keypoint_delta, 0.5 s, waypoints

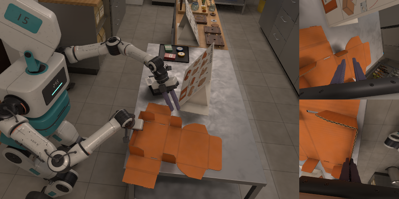R -24 972 851, 20 84 51, -97 9 22, 3. L 176 879 920, 44 85 -29, 82 -51 -28, 26. Base. Camera 1023, 3 67 74, 100 -5 0

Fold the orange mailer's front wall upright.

R515503494477504506485499505 L551543500528462479536476469 B500500500
